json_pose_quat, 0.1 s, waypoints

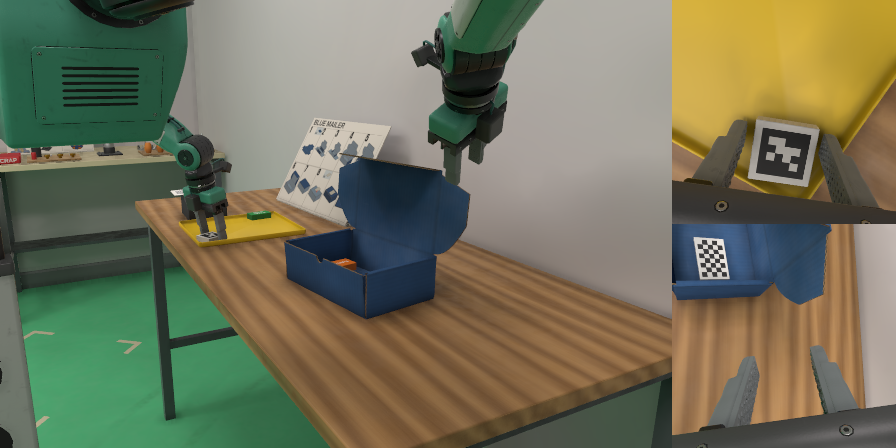R 511 -262 271, 43 43 -79, 87 4 49, 44. L 404 462 21, 19 7 -98, 26 -97 -2, 61. Base. Camera -101 -846 392, 54 81 -25, 83 -55 0
{"right": {"position": [0.511, -0.262, 0.271], "rotation": [0.026, 0.616, 0.720, 0.320], "gripper": 0.044}, "left": {"position": [0.404, 0.462, 0.021], "rotation": [0.022, -0.986, -0.130, -0.101], "gripper": 0.061}, "base": [0.000, 0.000, 0.000]}

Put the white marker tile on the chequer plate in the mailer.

{"right": {"position": [0.511, -0.262, 0.270], "rotation": [0.032, 0.615, 0.719, 0.321]}, "left": {"rotation": [0.020, -0.986, -0.129, -0.100], "gripper": 0.042}, "base": [0.000, -0.001, 0.000]}
